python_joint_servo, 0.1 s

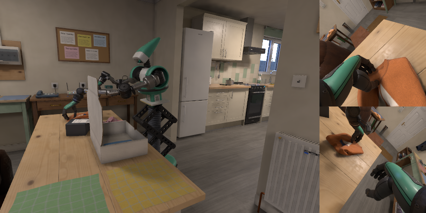R joints 50 58 -36 127 51 -84 41, 483 -193 941, -1 0 -100, 98 17 -1, 42, tips 15 18 124, 21 75 125, 4 75 125, -13 75 122, -28 77 109. L joints 75 2 -57 40 37 -62 26, 704 33 817, -10 2 -100, -99 14 10, 28, tips 15 -25 125, 21 -68 125, 4 -69 125, -12 -69 122, -28 -71 110. Torso joints 220. Base. Camera 721 1510 1205, -46 -86 -21, -88 46 3
right.servo_j([0.872, 1.019, -0.633, 2.216, 0.897, -1.462, 0.719])
right.gripper.move(0.042)
right.move_thumb(0.015, 0.018, 0.124)
right.move_index(0.021, 0.075, 0.125)
right.move_middle(0.004, 0.075, 0.125)
right.move_ring(-0.013, 0.075, 0.122)
right.move_little(-0.028, 0.077, 0.109)
left.servo_j([1.315, 0.038, -0.989, 0.705, 0.654, -1.087, 0.452])
left.gripper.move(0.028)
left.move_thumb(0.015, -0.025, 0.125)
left.move_index(0.021, -0.068, 0.125)
left.move_middle(0.004, -0.069, 0.125)
left.move_ring(-0.012, -0.069, 0.122)
left.move_little(-0.028, -0.071, 0.110)
torso.move(0.220)
base.move(0.000, 0.000, 0.000)

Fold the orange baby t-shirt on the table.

right.servo_j([0.873, 1.018, -0.633, 2.215, 0.897, -1.463, 0.718])
right.move_thumb(0.015, 0.019, 0.124)
right.move_index(0.021, 0.076, 0.125)
left.servo_j([1.308, 0.041, -0.991, 0.713, 0.653, -1.094, 0.457])
left.gripper.move(0.017)
left.move_thumb(0.015, -0.032, 0.124)
left.move_index(0.021, -0.063, 0.125)
left.move_middle(0.004, -0.064, 0.125)
left.move_ring(-0.012, -0.064, 0.122)
left.move_little(-0.028, -0.066, 0.110)
